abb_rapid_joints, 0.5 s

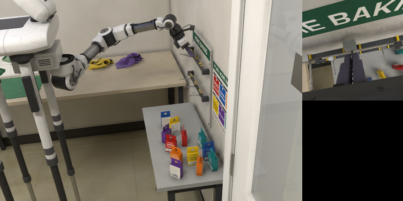R joints -54 106 82 76 -92 -74 156, 916 143 429, 50 -1 -86, -2 -100 0, 4. Torso joints 673. Base. Camera 506 -1520 1093, 9 87 -48, 99 -14 -7
MoveAbsJ [-54.1,106.4,81.7,75.8,-92.1,-73.9,156.3], vmax, fine, tool0;
g_MoveTo 3.7;
Set_torso [673.2];
Set_base [0.0,0.0,0.0];

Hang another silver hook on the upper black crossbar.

MoveAbsJ [-57.4,104.8,81.4,81.6,-88.8,-69.5,153.1], vmax, fine, tool0;
g_MoveTo 0.0;
